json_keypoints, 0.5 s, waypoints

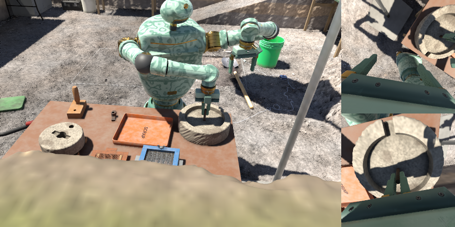R 521 72 104, 2 -1 -100, 29 96 0, 11. L 419 287 262, 0 0 -100, 0 -100 0, 110. Base. Camera 1503 -370 863, -78 21 -59, 25 97 2
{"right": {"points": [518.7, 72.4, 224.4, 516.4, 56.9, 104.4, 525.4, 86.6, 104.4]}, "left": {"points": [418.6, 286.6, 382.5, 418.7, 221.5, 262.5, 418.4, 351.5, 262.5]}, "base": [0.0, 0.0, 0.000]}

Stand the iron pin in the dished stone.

{"right": {"points": [518.2, 72.0, 223.7, 512.3, 44.6, 103.8, 528.5, 98.1, 103.8]}, "left": {"points": [418.2, 286.4, 382.8, 418.3, 238.2, 262.9, 418.1, 334.5, 262.8]}}
